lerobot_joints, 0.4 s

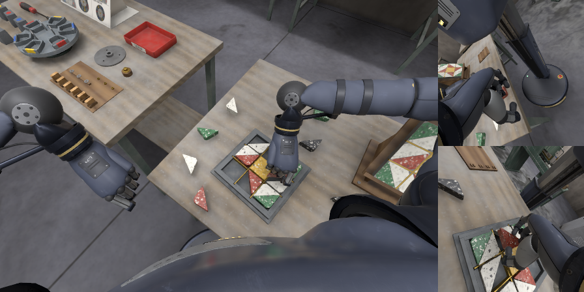R joints 66 62 -94 118 103 -84 -110, 285 -244 57, 0 0 -100, -95 30 0, 18, tips 18 24 107, 18 69 108, 6 45 63, -10 42 56, -22 42 51. L joints 73 59 -83 129 115 -80 -76, 284 163 167, 0 0 -100, 79 61 0, 22, tips 16 -21 106, 17 -73 107, 6 -44 74, -10 -40 66, -21 -39 59. Torso joints 779. Base. Camera 113 -16 612, 47 -12 -88, -24 -97 0
{"right_j1.pos": 65.5, "right_j2.pos": 62.2, "right_j3.pos": -93.8, "right_j4.pos": 118.4, "right_j5.pos": 103.4, "right_j6.pos": -84.1, "right_j7.pos": -109.6, "right_grip.pos": 18, "right_thumb_x.pos": 17.7, "right_thumb_y.pos": 24.1, "right_thumb_z.pos": 107.1, "right_index_x.pos": 17.6, "right_index_y.pos": 68.6, "right_index_z.pos": 107.8, "right_middle_x.pos": 6.2, "right_middle_y.pos": 44.7, "right_middle_z.pos": 62.7, "right_ring_x.pos": -10.0, "right_ring_y.pos": 42.4, "right_ring_z.pos": 55.8, "right_little_x.pos": -21.8, "right_little_y.pos": 42.0, "right_little_z.pos": 50.6, "left_j1.pos": 73.3, "left_j2.pos": 59.3, "left_j3.pos": -83.0, "left_j4.pos": 129.3, "left_j5.pos": 114.5, "left_j6.pos": -79.5, "left_j7.pos": -76.1, "left_grip.pos": 23, "left_thumb_x.pos": 16.3, "left_thumb_y.pos": -21.1, "left_thumb_z.pos": 106.0, "left_index_x.pos": 16.6, "left_index_y.pos": -72.7, "left_index_z.pos": 107.3, "left_middle_x.pos": 6.3, "left_middle_y.pos": -43.6, "left_middle_z.pos": 74.2, "left_ring_x.pos": -9.8, "left_ring_y.pos": -40.1, "left_ring_z.pos": 65.6, "left_little_x.pos": -21.3, "left_little_y.pos": -39.2, "left_little_z.pos": 59.4, "t1.pos": 778.7, "forward.pos": 0.0, "left.pos": 0.0, "turn_left.pos": 0.0}

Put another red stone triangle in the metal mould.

{"right_j1.pos": 67.1, "right_j2.pos": 60.5, "right_j3.pos": -96.5, "right_j4.pos": 118.6, "right_j5.pos": 102.2, "right_j6.pos": -85.1, "right_j7.pos": -112.5, "right_grip.pos": 2, "right_thumb_x.pos": 18.4, "right_thumb_y.pos": 36.1, "right_thumb_z.pos": 102.5, "right_index_x.pos": 19.4, "right_index_y.pos": 56.9, "right_index_z.pos": 102.8, "right_middle_x.pos": 6.2, "right_middle_y.pos": 44.8, "right_middle_z.pos": 62.6, "right_ring_x.pos": -10.1, "right_ring_y.pos": 42.6, "right_ring_z.pos": 55.7, "right_little_x.pos": -21.4, "right_little_y.pos": 42.1, "right_little_z.pos": 50.5, "left_j1.pos": 73.4, "left_j2.pos": 59.3, "left_j3.pos": -82.9, "left_j4.pos": 129.4, "left_j5.pos": 114.6, "left_j6.pos": -79.5, "left_j7.pos": -76.0, "left_grip.pos": 23, "left_thumb_x.pos": 16.7, "left_thumb_y.pos": -20.6, "left_thumb_z.pos": 106.4, "left_index_x.pos": 16.1, "left_index_y.pos": -72.7, "left_index_z.pos": 107.2, "left_middle_x.pos": 6.4, "left_middle_y.pos": -43.6, "left_middle_z.pos": 74.3, "left_ring_x.pos": -9.9, "left_ring_y.pos": -40.2, "left_ring_z.pos": 65.8, "left_little_x.pos": -21.0, "left_little_y.pos": -39.1, "left_little_z.pos": 59.5, "t1.pos": 778.0, "forward.pos": 0.0, "left.pos": 0.0, "turn_left.pos": 0.0}
